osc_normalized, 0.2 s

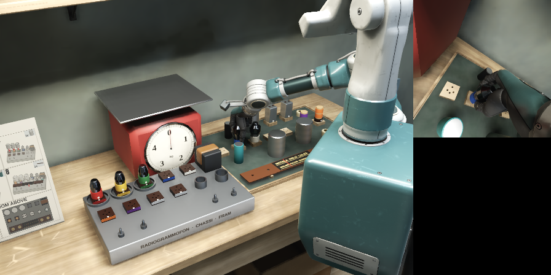R 532 -502 63, 0 0 -100, 77 -64 0, 23, tips 15 27 125, 24 66 126, 6 64 125, -10 40 60, -21 41 55. Base. Camera -49 640 779, 46 -74 -49, -86 -52 -3

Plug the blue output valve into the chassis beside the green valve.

[0.001, 0.002, 0.208, 0.000, 0.000, 0.000, 0.83, 0.000, 0.000, 0.000, 0.000, 0.000, 0.000, 0.000, 0.000, 0.000, 0.000, 0.003, -0.008, -0.002, 0.000, -0.009, 0.000, 0.000, 0.000]
